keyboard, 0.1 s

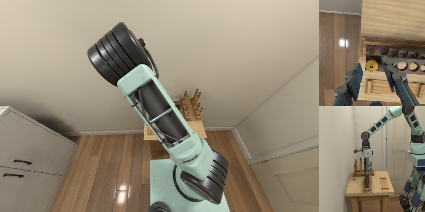R -82 585 505, 0 100 1, 93 -1 38, 41. Base. Camera 760, 0 78 62, 100 0 0

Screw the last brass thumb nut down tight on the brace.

> d2 r10 w2 q5
